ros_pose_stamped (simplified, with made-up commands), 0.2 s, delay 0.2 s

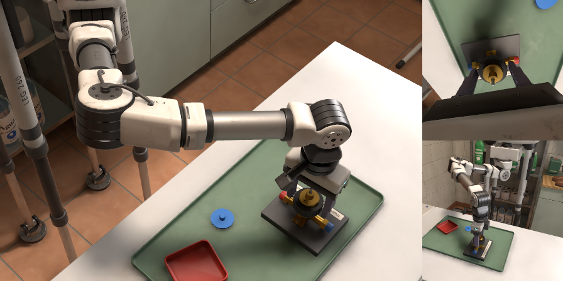R 781 45 71, 0 0 -100, -100 -7 0, 67. Camera 1067 -566 1010, -43 48 -76, 74 67 1
pose: {position: {x: 0.7811, y: 0.0454, z: 0.0708}, orientation: {x: 0.731, y: -0.682, z: 0.000, w: 0.001}}
gripper: {position: 0.0673}

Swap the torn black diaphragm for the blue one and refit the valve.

pose: {position: {x: 0.7815, y: 0.0452, z: 0.0708}, orientation: {x: 0.673, y: -0.740, z: 0.000, w: 0.001}}
gripper: {position: 0.0273}
